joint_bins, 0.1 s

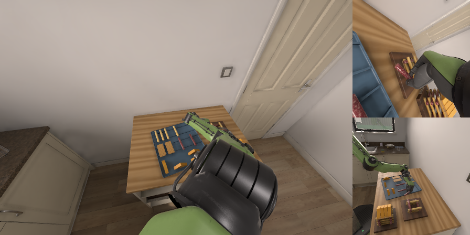R joints 2 46 62 -88 79, 268 -646 78, -41 -7 -91, -12 -98 13, 3, tips 15 33 124, 16 59 126, 7 44 66, -10 41 59. Torso joints 922. Base. Head -52 46. Camera 100 -64 798, 43 -55 -72, -79 -61 0

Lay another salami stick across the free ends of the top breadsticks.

117 132 136 138 127 0 128 128 128 128 128 128 128 128 128 128 128 128 128 128 128 128 128 128
